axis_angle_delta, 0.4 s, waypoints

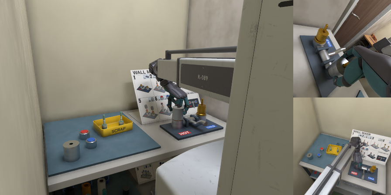R 640 -166 102, 0 0 -100, -81 -58 0, 57, tips 16 11 122, 25 83 123, 6 83 123, -8 29 66, -17 31 57. Base. Camera -147 353 433, 88 -39 -28, -40 -92 2

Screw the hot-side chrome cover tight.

position: 0.2 -0.1 0.0; rotation: 0.00 -0.01 1.00 3.5; gripper: 6.9; thumb: -0.1 -0.5 0.0; index: -0.1 0.8 0.0; middle: 0.1 0.6 0.0; ring: -0.1 0.2 0.9; little: 0.0 0.0 1.3
base: 0.0 0.0 0.0
